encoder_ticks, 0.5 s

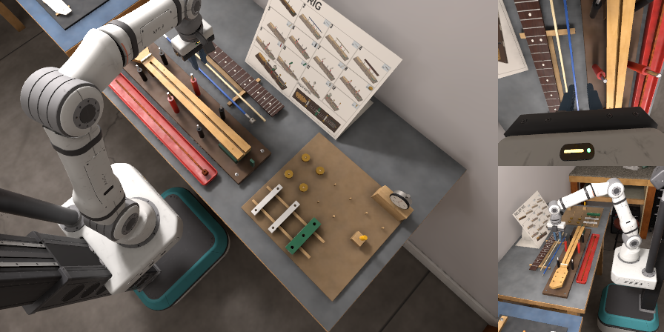R joints -19 16 94 0 70 111, 538 168 119, -1 -1 -100, -100 2 1, 23. Torso joints 355. Camera 251 -363 891, 20 23 -95, 72 -70 -2
1826,2236,3122,2045,2841,3308,23,355

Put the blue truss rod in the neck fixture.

1807,2320,3142,2047,2731,3332,23,355
